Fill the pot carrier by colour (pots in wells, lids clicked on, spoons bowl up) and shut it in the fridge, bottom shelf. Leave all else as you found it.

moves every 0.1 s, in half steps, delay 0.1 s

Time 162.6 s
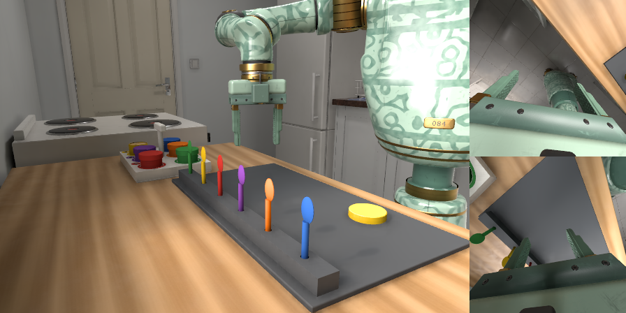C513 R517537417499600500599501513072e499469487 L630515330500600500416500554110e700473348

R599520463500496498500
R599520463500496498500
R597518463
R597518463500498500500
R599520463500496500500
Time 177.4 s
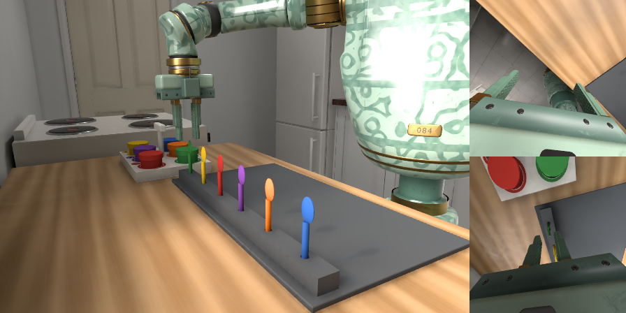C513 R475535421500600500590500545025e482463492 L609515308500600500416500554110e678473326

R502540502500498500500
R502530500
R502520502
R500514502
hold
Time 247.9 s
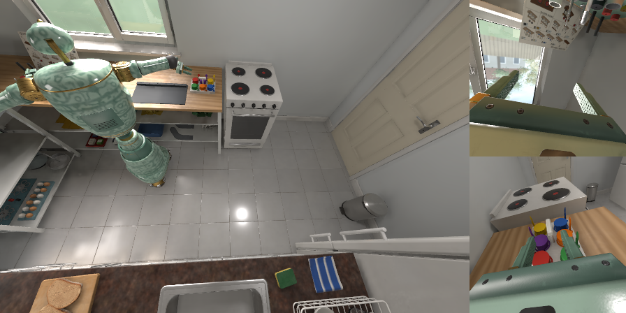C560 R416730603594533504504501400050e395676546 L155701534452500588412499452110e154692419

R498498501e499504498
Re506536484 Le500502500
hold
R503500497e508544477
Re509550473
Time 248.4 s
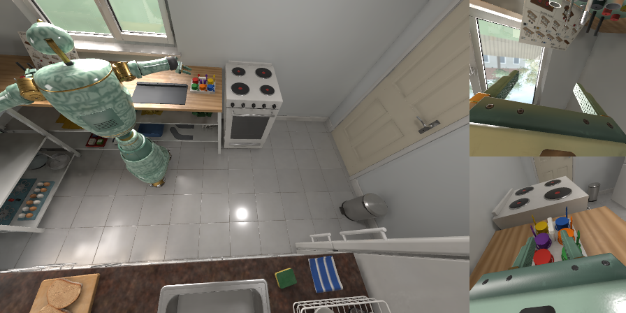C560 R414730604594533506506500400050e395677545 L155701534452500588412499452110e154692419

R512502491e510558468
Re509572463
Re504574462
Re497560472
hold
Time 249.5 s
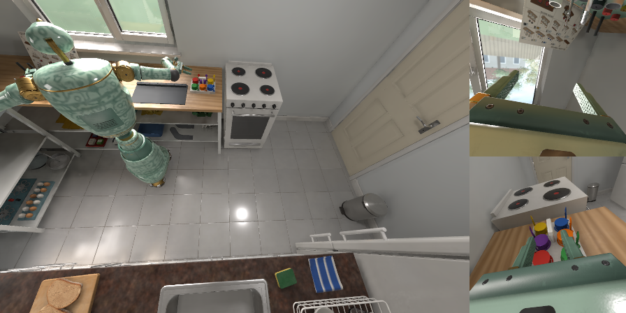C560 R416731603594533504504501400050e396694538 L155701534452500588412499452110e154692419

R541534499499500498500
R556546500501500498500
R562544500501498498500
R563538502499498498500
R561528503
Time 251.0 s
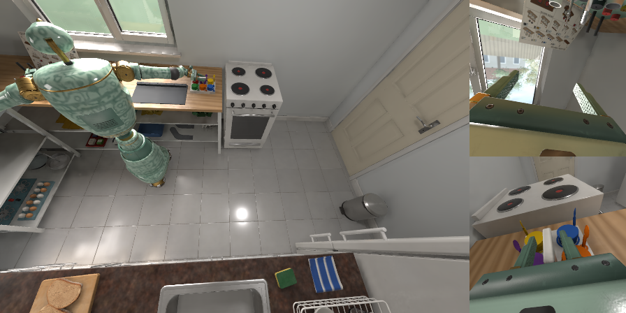C560 R446746603595531505505500400046e396693538 L155701534452500588412499452110e154691419

R499500498500500500465
hold
hold
hold
R500496500 L499496498
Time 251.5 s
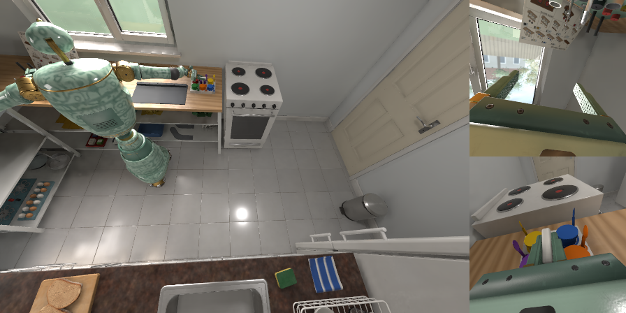C560 R446746603595530504505500400016e396693538 L155701534452500588412499452110e154692419

R500484500e501488496 L499484498e503490497
R500468500e500478494 L499468498e505480497
R500446500502500499500e502462493 L501454496e507472496
R499438496502500499500e504456493 L498448494e507468496
R497436497e504454493 L497448497e505466497
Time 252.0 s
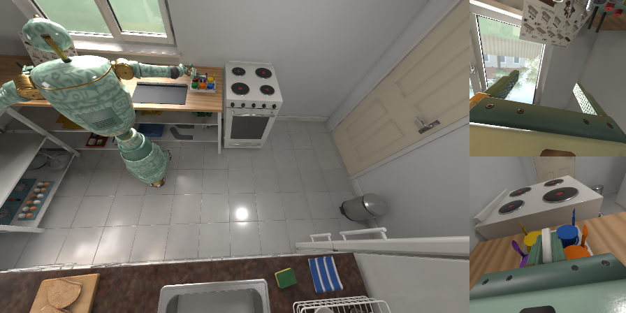C560 R446740603595531505505500400016e397686537 L155693534452500588412499452110e155686418

R498446499e502464493 L498458499e506468498
R498454499e498470494 L499462498e506470498
R498456499e497470495 L499462498e506468498
R498452499e497468495 L498460499e506466498
R498448499e498466494 L498458499e506466498
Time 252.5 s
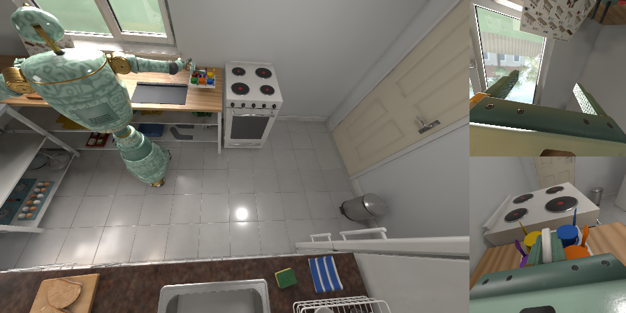C560 R446727603595531505505500400016e397678535 L155681534452500588412499452110e157677418

R498450499e498466494 L498458499e506466498
R498456499e497470497 L498462499e505468497
R499466498e491478498 L498472499e508474498
Re491494498 Le506490498
hold
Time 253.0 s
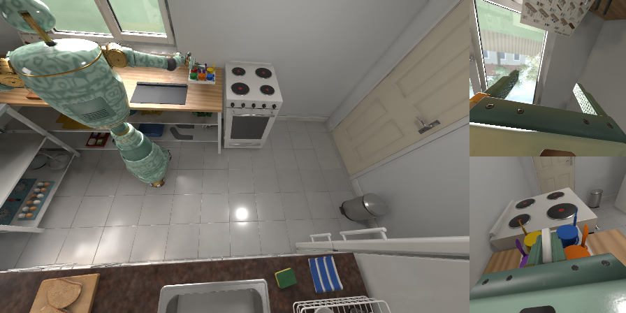C560 R446717604595531505505501400016e395671534 L155671535452500588412499452110e158669417

R496496499
hold
hold
R484492502499498498500 L503510495
R467492507499496498500 L511528495
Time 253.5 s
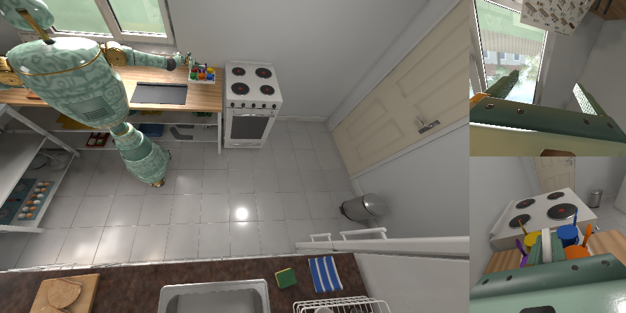C560 R446718604595531505505500400016e395672534 L155672535452500588412499452110e159670417

R438496516500492500500 L519556495
R415496524500490500500 L528578495
R400498528500488500500 L533592493501502498500
R396496528502486499500 L535594493
R393496524502484499500 L535594493
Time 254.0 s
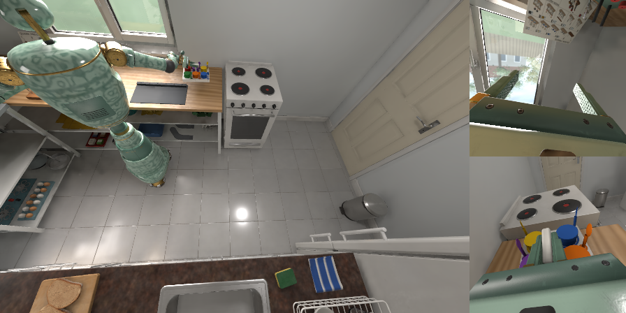C560 R426718610594531513514500401016e390679535 L162690534453500588412500453110e166683417

R391496518502486499500 L533586493
R390498513501486498500 L525564493
R389498509499484498500 L515540494
R389498502500484500500 L505518497
R390498498502484499500
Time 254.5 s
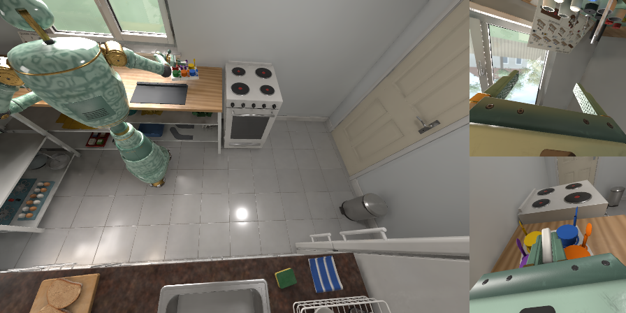C560 R399718613592530525526500404016e382688536 L169707533453500588412500453110e172692417

R388500492500484500500
R389498486500484500500
R389498480502484499500e457534493
R391498473502482499500
R394500468500482500500
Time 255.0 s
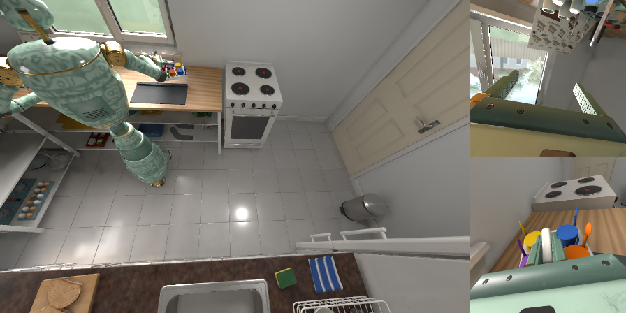C560 R370719611587531538540500408016e370698535 L169708533453500588412500453110e172692417

R395500462500482500500
R395500455499480498500e448542466
R399500448499480498500e447544454
R406500440500480500500e446544444
R411498437500480500500e451538440
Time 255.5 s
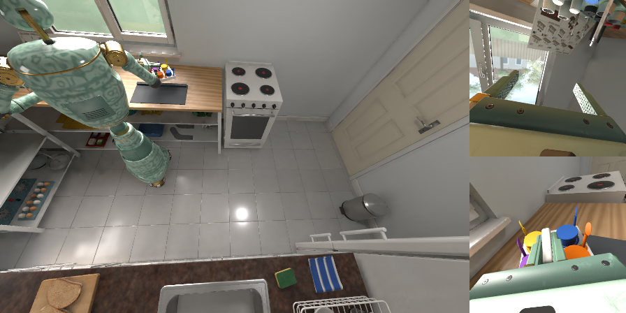C560 R340720599578530554557500418016e354711524 L169708533453500588412500453110e172692417

R415500429500478500500e461530438
R420500426500478500500e472524439
R438498431500482500500
R453500440502484499500
R463500448502486499500e497508457
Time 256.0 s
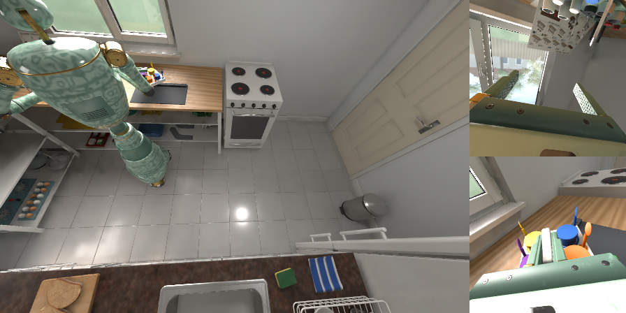C560 R320720580567531568571500430016e348717510 L169708533453500588412500453110e172692417

R470498450500486500500e501506458
R468498434500482500500
R467500424499478498500
R475500436499482498500
R485498458500488500500
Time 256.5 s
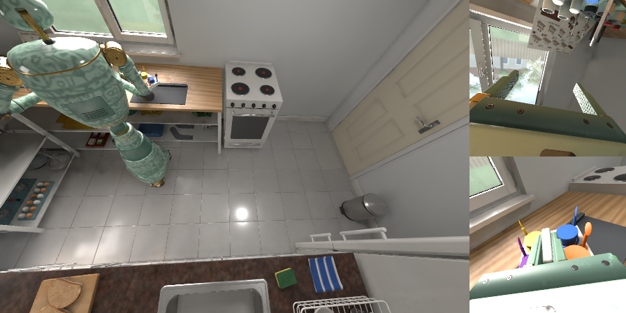C560 R312721564554531578582500443016e351717499 L169708533453500588412500453110e172692417

R493498481
hold
hold
hold
hold
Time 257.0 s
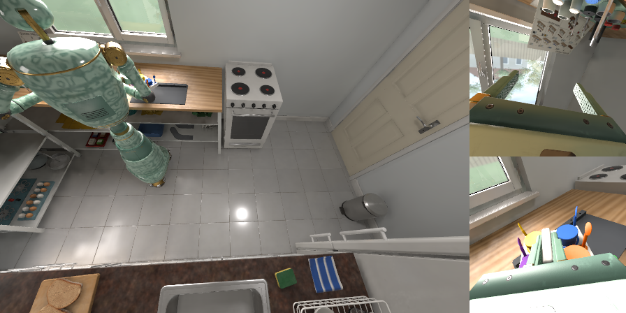C560 R311721560551531580584500446016e352717497 L169708533453500588412500453110e172692417

hold
R499494498
L499498498
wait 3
B500499499
B498497497
B496494494
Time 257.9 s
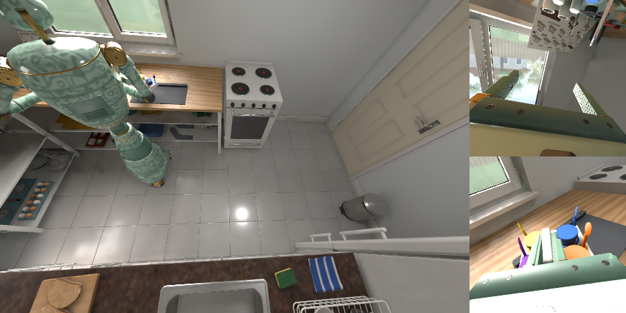C560 R311721560551531580584500446016e352717498 L169708533453500588412500453110e172692417

L503498497 B494491490
B492488486
B490485483
B488483480
B486480477
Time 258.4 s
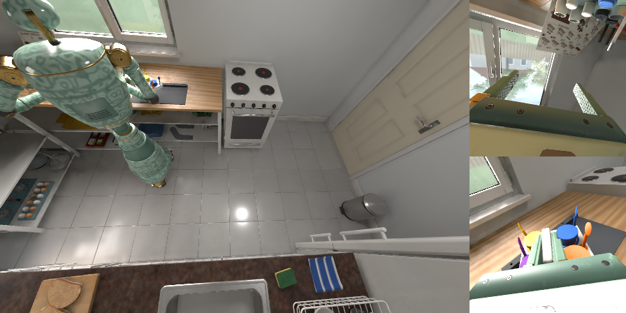C560 R325721558556531577581500441016e363717493 L182708538458500591409500458110e179692422

B484477474
B482474471
B480472468
B478470465
B477468463
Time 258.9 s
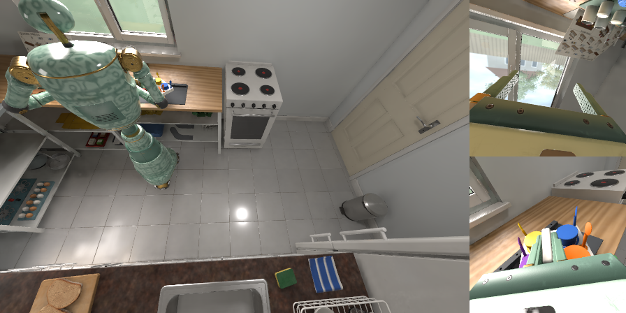C560 R350721551563531571575500433016e378717484 L206708546467500594406500467110e189692430

B476466461
B475465459
B473463456
B472462455
B471460454
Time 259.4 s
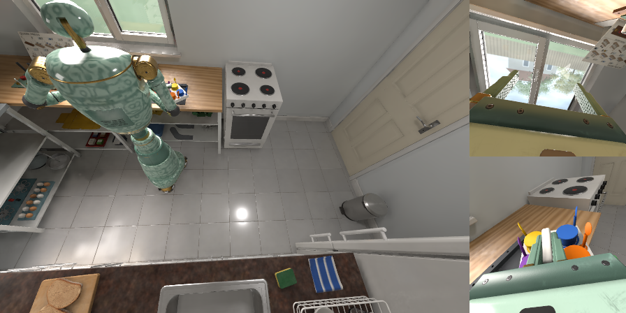C560 R390721534574531559562500422016e409717461 L248708554484500599401500484110e213692443

B470459453
B470458452
B470459452
B469458451
B469458451
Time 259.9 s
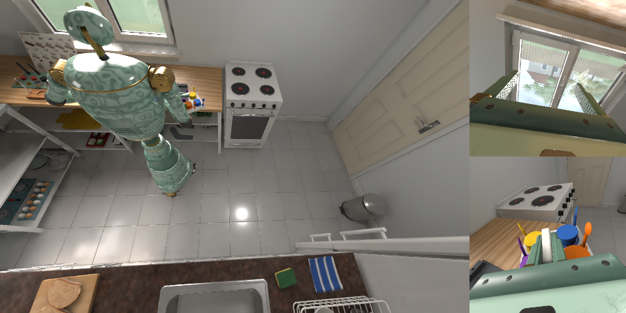C560 R430721509584531545547500412016e435717434 L293708554502500600400500502110e239692451

B470458451
B470458451
B470459452
B471460454
B471461454
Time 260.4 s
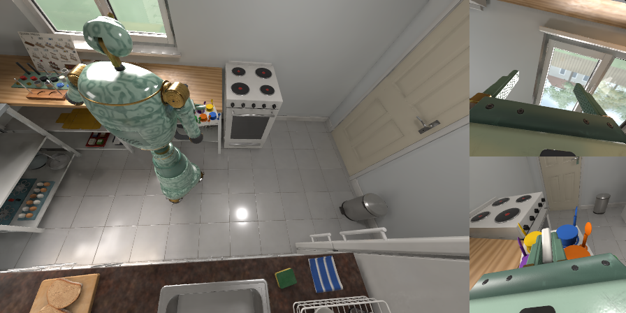C560 R464721477591531529530500405016e455717402 L337708546520500598402500520110e265692455

B472461455
B474463458
B474464459
B475467461
B478469463
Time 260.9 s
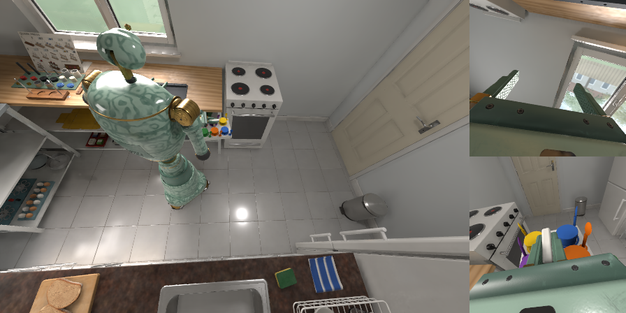C560 R488721444594531514515500401016e468717371 L375708532535500594406500535110e289692454

B479470465
B481472468
B482475472
B484477474
B486480477
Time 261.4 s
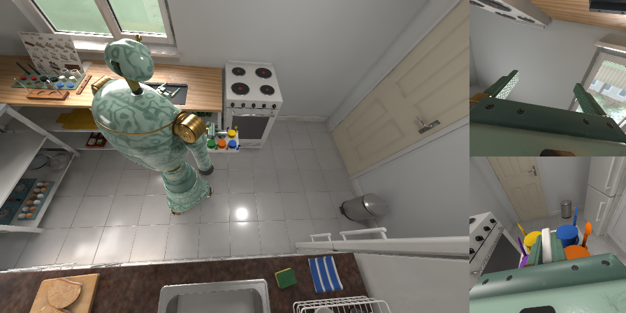C560 R503721417595531503503500400016e474717348 L400708518546500589411500546110e306692451

B488483480
B490486484
B492488487
B494491490
B496494493
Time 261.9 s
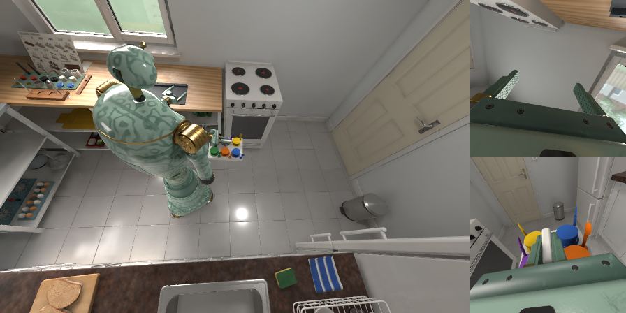C560 R509721403595531497497500400016e476717336 L412708510551500586414500551110e314692448

hold
B501500499
B503501497
B504501493
B506501490
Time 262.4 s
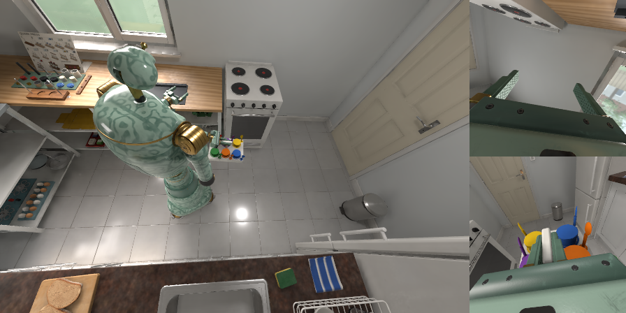C560 R509721402595531496495500400016e476717335 L415708511553500585415500553110e316692450

B509501488
B511501485
B512502482
B514502478
B516502476
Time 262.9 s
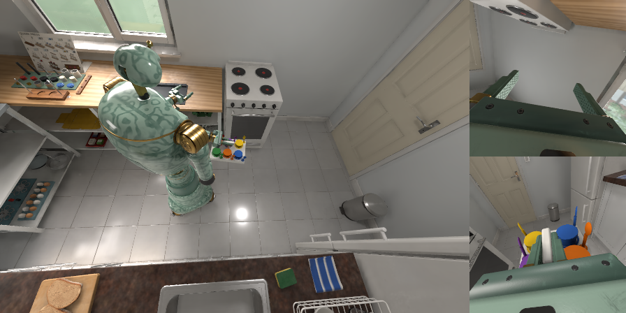C560 R514721402595531490489500401016e476717337 L426708516558500582418500558110e324692461

B518502474
B519503471
B521503468
B523503466
B525503463
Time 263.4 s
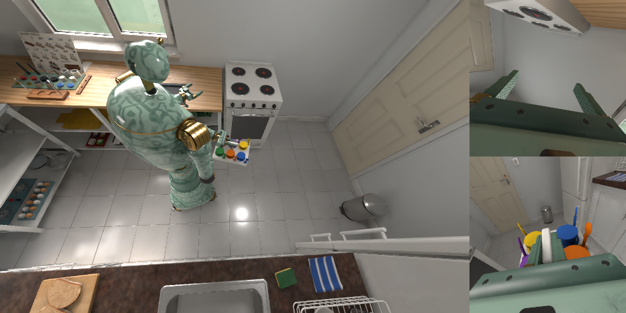C560 R521721399593531479478500402016e476717339 L446708523567500575425500567110e339692480

B526503461
B527503459
B529504457
B530504455
B531504453
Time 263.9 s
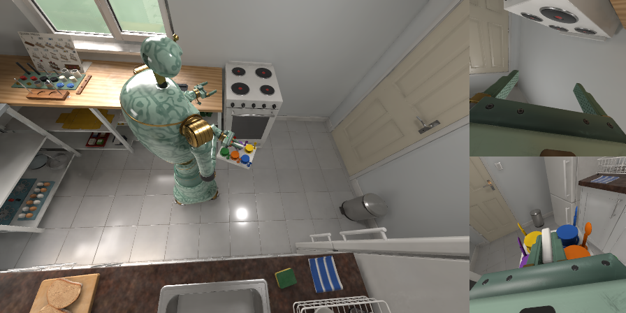C560 R530721396589531466465500406016e477717342 L473708528576500564436500576110e358692499

B533504451
B534504450
B535504448
B536504447
B537504445
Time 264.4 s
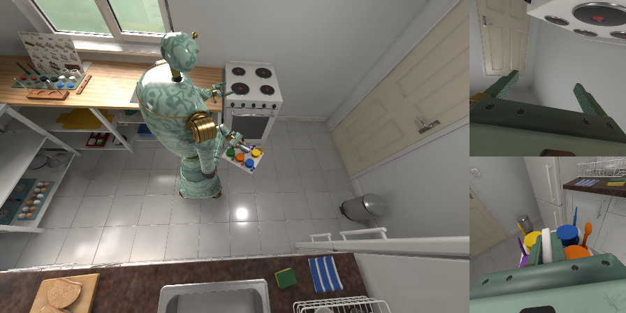C560 R541721388580531448446500416016e478717347 L514708530588500547453500588110e398692527

B537504445
B537504444
B538504443
B539504442
B539504442
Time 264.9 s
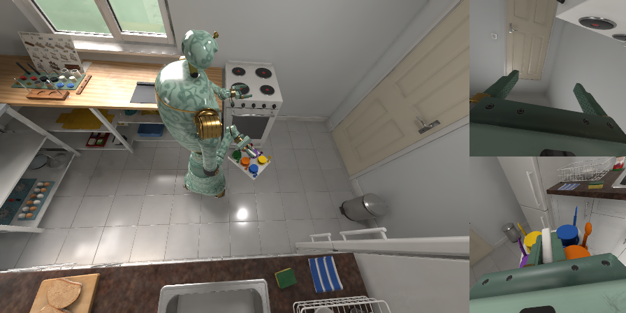C560 R551721378567531433429500429016e481717351 L555708522596500527473500596110e441692544

B539504442
B539505441
B539505442
B539504443
B539504443
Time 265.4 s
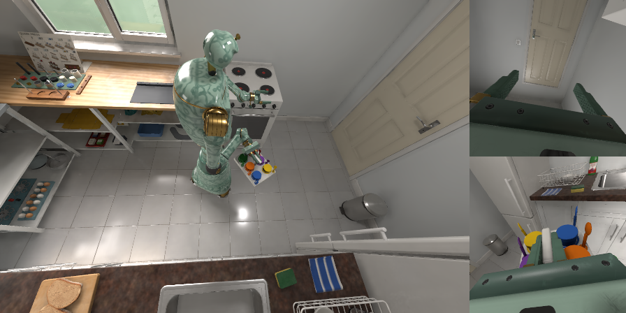C560 R559721366551531420415500447016e485717355 L594708506600500506494500600110e488692551

B538504442
B538504443
B537504444
B536504445
B536504446
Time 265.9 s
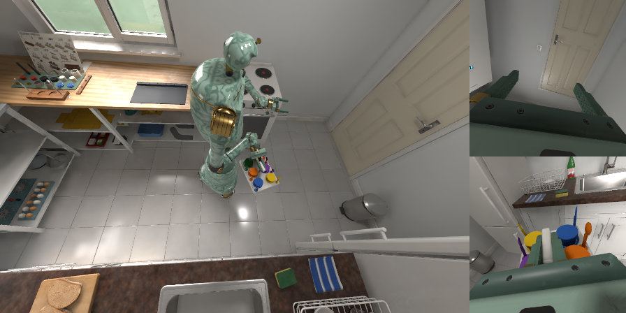C560 R564721352532531411406500466016e489717357 L627708481599500484516500599110e533692549

B536505447
B534504449
B533504451
B532504452
B531504453
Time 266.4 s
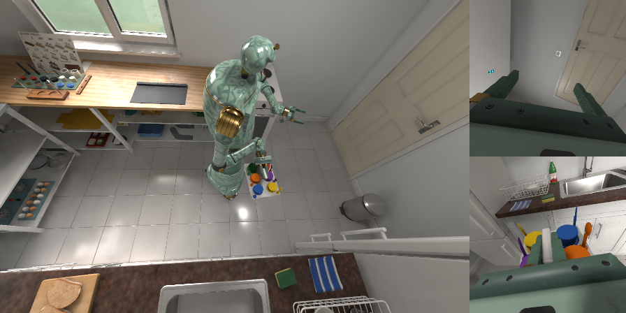C560 R565721339515531406401500484016e493717359 L653708454594500466534500594110e573692538

B530503456
B529504458
B527504460
B525503462
B524503464
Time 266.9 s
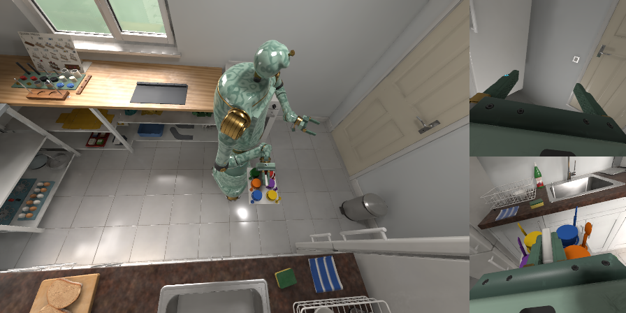C560 R565721329500531405400500500016e497717360 L669708428587500451549500587110e604692524

B522503467
B520503470
B519502473
B517502475
B515502477
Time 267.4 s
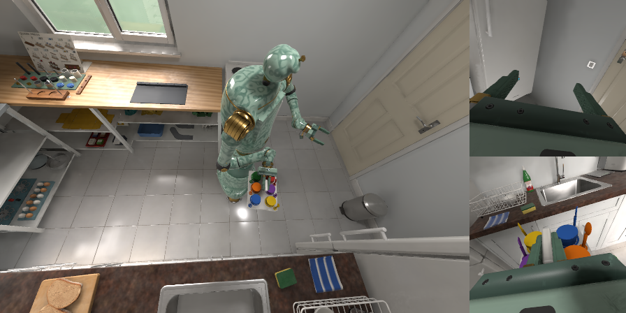C560 R564721322490531405401500511016e499717360 L678708410582500442558500582110e621692513

B513502480
B511502483
B509502486
B508501489
B506500492
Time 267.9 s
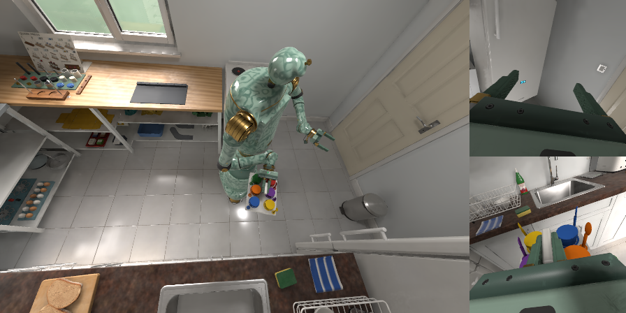C560 R563721318483531406402500518016e501717360 L683708398578500437563500578110e635692503

B503500495
hold
hold
hold
hold
